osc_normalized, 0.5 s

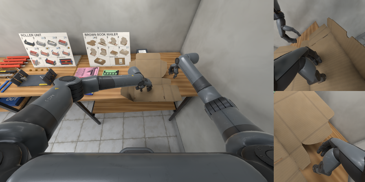R 707 -306 75, -14 -4 -99, 95 27 -14, 40, tips 17 19 123, 26 75 125, 6 75 124, -15 76 121. L 587 -67 22, 6 12 -99, -25 96 10, 39, tips 17 -19 124, 26 -73 124, 6 -75 125, -15 -75 121. Base. Head 0 54. Camera 121 0 647, 59 0 -81, 0 -100 0

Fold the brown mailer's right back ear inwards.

[-0.039, 0.013, -0.075, 0.000, 0.000, 0.000, 0.16, 0.000, 0.000, 0.000, 0.000, 0.000, 0.000, 0.000, 0.000, 0.000, 0.000, 0.000, 0.000, 0.000, 0.000, 0.000, 0.000, 0.000, 0.000, 0.10, 0.000, 0.000, 0.000, 0.000, -0.021, -0.001, 0.000, 0.000, 0.000, 0.000, 0.000, 0.000, 0.000, 0.000, 0.000, 0.000, 0.000]
